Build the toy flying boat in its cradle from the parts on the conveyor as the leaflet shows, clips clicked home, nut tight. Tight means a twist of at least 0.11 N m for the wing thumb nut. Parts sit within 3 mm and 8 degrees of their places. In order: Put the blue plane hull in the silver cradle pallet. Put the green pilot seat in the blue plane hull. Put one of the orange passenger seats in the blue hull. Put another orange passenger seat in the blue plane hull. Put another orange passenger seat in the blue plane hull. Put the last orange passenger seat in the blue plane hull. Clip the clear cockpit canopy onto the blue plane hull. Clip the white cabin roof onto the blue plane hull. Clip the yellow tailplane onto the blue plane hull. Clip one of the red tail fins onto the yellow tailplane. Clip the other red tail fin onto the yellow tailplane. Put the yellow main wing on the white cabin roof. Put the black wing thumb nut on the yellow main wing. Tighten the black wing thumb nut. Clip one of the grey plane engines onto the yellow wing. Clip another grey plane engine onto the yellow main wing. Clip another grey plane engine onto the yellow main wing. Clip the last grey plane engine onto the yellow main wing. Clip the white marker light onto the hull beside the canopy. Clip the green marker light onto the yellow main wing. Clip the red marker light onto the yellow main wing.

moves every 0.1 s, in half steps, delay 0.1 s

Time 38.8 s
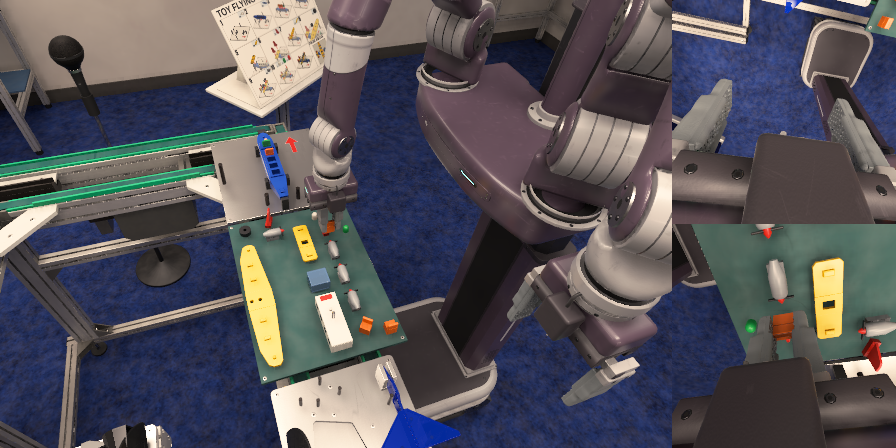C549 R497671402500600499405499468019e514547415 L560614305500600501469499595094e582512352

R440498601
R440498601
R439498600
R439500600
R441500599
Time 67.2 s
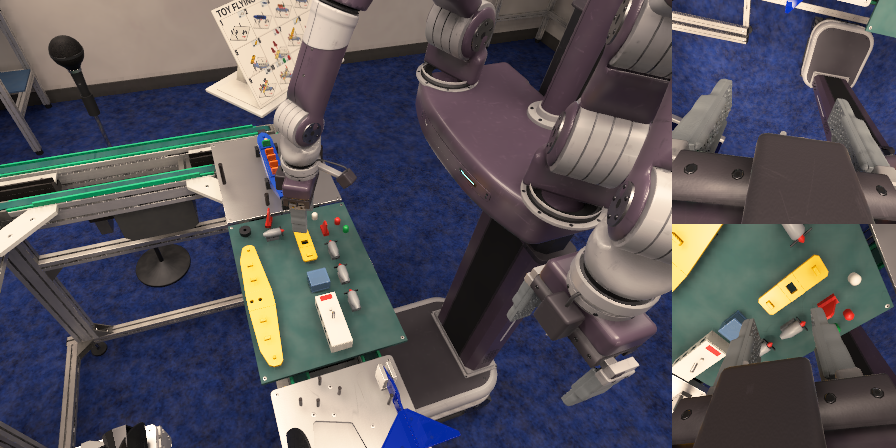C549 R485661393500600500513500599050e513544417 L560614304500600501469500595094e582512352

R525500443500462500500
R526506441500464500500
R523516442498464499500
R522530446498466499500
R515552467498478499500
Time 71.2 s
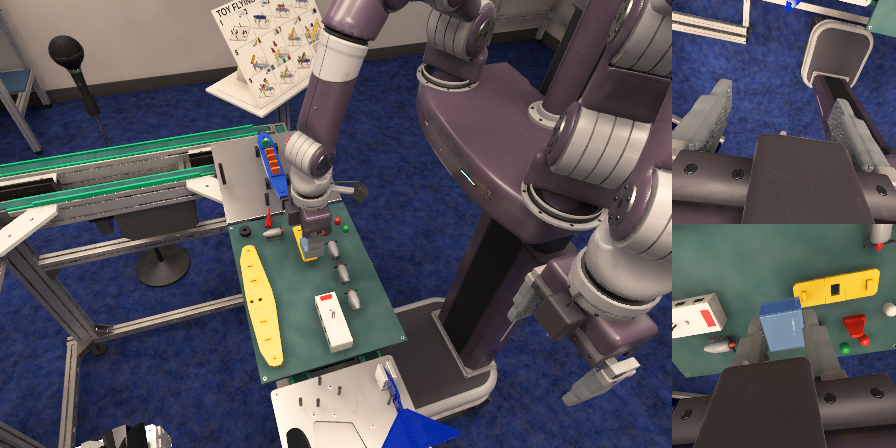C549 R488666388500600499470501595035e512548412 L560614305500600501469499595094e582512352

R464494602
R463498604
R463498604
R465500605
R465500605
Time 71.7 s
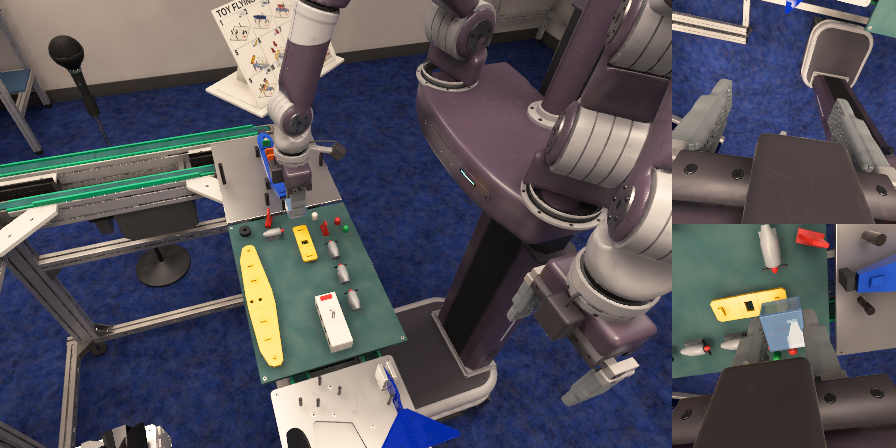C549 R478666414500600499470501595035e504545429 L560614305500600501469499595094e582512352

R466500603
R464498602
R464498602
R464498602
R464500602
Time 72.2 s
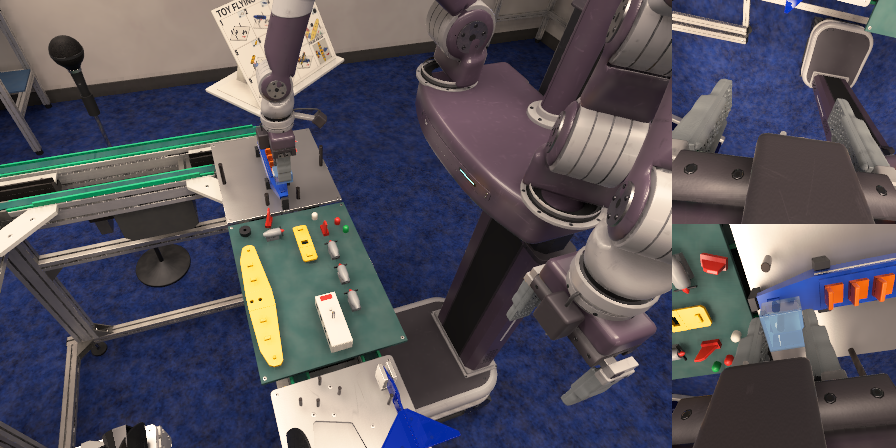C549 R469666440500600499469501595035e497545446 L560614305500600501469499595094e582512352

R464500602
R464498602502498501500
R466498601
R470500592
R474498578
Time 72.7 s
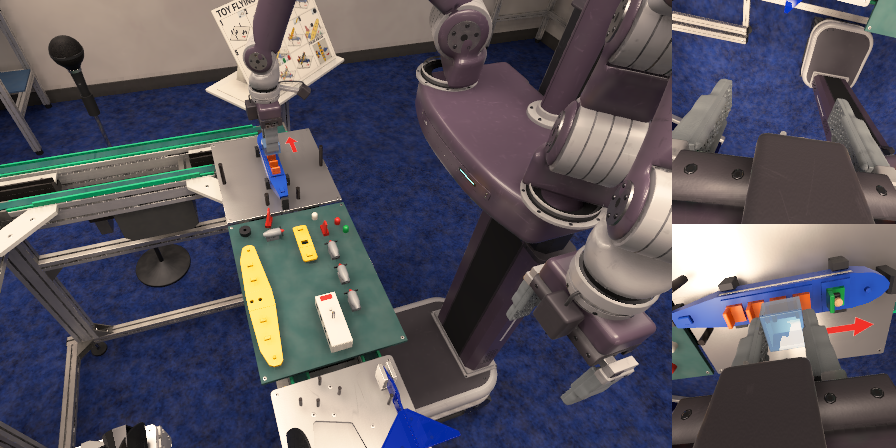C549 R461666463500600499469501595035e495547460 L560614305500600501469499595094e582512352

R481498559
R485498539
R493498521
R499498508
hold
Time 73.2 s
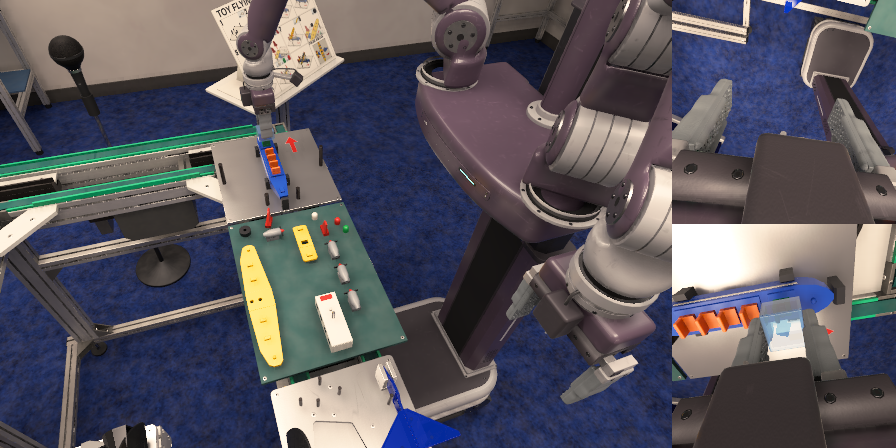C549 R456666475500600500469500595035e493550469 L560614305500600501469500595094e582512352

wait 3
R503498499
hold
hold
R503498499
hold
hold
R502518501
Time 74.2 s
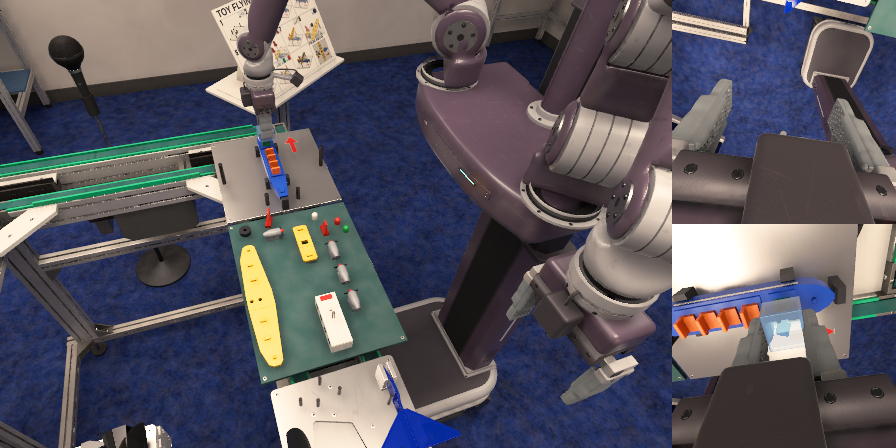C549 R457666474500600500469500595035e493550469 L560614305500600501469500595094e582512352

R502536501
R502532501
R500514500
R503504499
R504502500
